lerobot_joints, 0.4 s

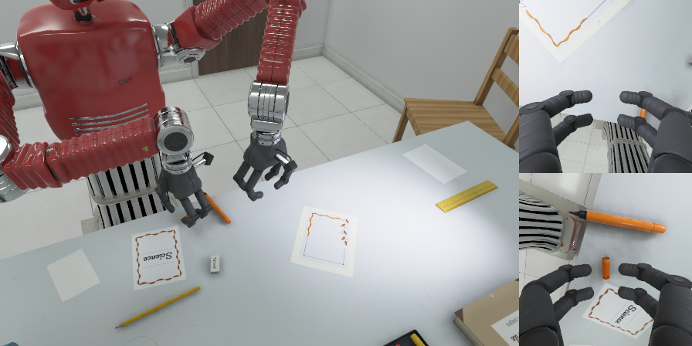R joints 96 1 -80 85 82 -99 60, 501 95 25, 0 0 -100, 92 38 -1, 34, tips 18 -25 131, 18 25 131, -18 25 131, -18 -25 131. L joints -27 147 26 104 -51 57 -43, 543 279 73, 0 0 -100, 20 -98 0, 34, tips 18 25 131, 18 -25 130, -18 -25 131, -18 25 131. Torso joints 239. Camera 1094 -13 675, -67 34 -66, 42 90 3
{"right_j1.pos": 96.1, "right_j2.pos": 1.4, "right_j3.pos": -80.3, "right_j4.pos": 85.4, "right_j5.pos": 82.5, "right_j6.pos": -99.1, "right_j7.pos": 60.4, "right_grip.pos": 27, "right_thumb_x.pos": 18.4, "right_thumb_y.pos": -25.0, "right_thumb_z.pos": 130.6, "right_index_x.pos": 18.4, "right_index_y.pos": 24.6, "right_index_z.pos": 130.8, "right_middle_x.pos": -18.4, "right_middle_y.pos": 24.9, "right_middle_z.pos": 130.9, "right_ring_x.pos": -18.4, "right_ring_y.pos": -24.6, "right_ring_z.pos": 130.8, "left_j1.pos": -26.9, "left_j2.pos": 146.9, "left_j3.pos": 25.9, "left_j4.pos": 103.9, "left_j5.pos": -51.3, "left_j6.pos": 57.5, "left_j7.pos": -43.2, "left_grip.pos": 27, "left_thumb_x.pos": 18.5, "left_thumb_y.pos": 25.4, "left_thumb_z.pos": 130.8, "left_index_x.pos": 18.4, "left_index_y.pos": -24.7, "left_index_z.pos": 130.4, "left_middle_x.pos": -18.4, "left_middle_y.pos": -25.0, "left_middle_z.pos": 130.5, "left_ring_x.pos": -18.4, "left_ring_y.pos": 24.9, "left_ring_z.pos": 130.7, "t1.pos": 238.9}

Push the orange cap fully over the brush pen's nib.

{"right_j1.pos": 95.0, "right_j2.pos": 1.9, "right_j3.pos": -80.8, "right_j4.pos": 86.0, "right_j5.pos": 81.2, "right_j6.pos": -97.8, "right_j7.pos": 60.8, "right_grip.pos": 22, "right_thumb_x.pos": 18.4, "right_thumb_y.pos": -22.0, "right_thumb_z.pos": 129.6, "right_index_x.pos": 18.4, "right_index_y.pos": 21.6, "right_index_z.pos": 129.8, "right_middle_x.pos": -18.4, "right_middle_y.pos": 21.8, "right_middle_z.pos": 129.9, "right_ring_x.pos": -18.4, "right_ring_y.pos": -21.6, "right_ring_z.pos": 129.8, "left_j1.pos": -26.9, "left_j2.pos": 146.9, "left_j3.pos": 25.9, "left_j4.pos": 103.9, "left_j5.pos": -51.1, "left_j6.pos": 57.4, "left_j7.pos": -43.2, "left_grip.pos": 27, "left_thumb_x.pos": 18.5, "left_thumb_y.pos": 25.3, "left_thumb_z.pos": 130.9, "left_index_x.pos": 18.4, "left_index_y.pos": -25.0, "left_index_z.pos": 130.5, "left_middle_x.pos": -18.4, "left_middle_y.pos": -24.6, "left_middle_z.pos": 130.6, "left_ring_x.pos": -18.4, "left_ring_y.pos": 25.2, "left_ring_z.pos": 130.8, "t1.pos": 239.0}
